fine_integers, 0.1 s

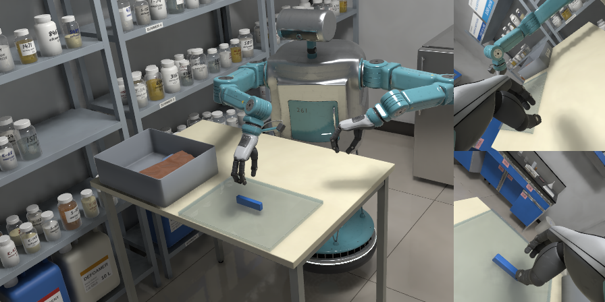R 725 -98 122, -1 0 -100, 94 -35 -1, 39, tips 15 20 124, 21 73 126, 4 74 125. L 533 175 143, 8 -30 -95, -24 92 -31, 22, tips 15 -28 125, 21 -65 125, 4 -66 125. Base. Camera 2120 431 953, -83 -35 -44, -33 94 -12
72512,-9777,12246,-25736,-17920,110,3877,1513,1976,12422,2148,7343,12556,413,7362,12540,53330,17497,14252,-3867,30398,-4758,2206,1515,-2839,12462,2116,-6535,12549,409,-6555,12529,0,0,0

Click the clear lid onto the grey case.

72995,-9922,10446,-25748,-17929,73,3717,1560,2017,12423,2151,7326,12558,413,7262,12540,53333,17527,14231,-3867,30400,-4759,2200,1513,-2852,12462,2117,-6541,12548,411,-6562,12526,0,-1,0
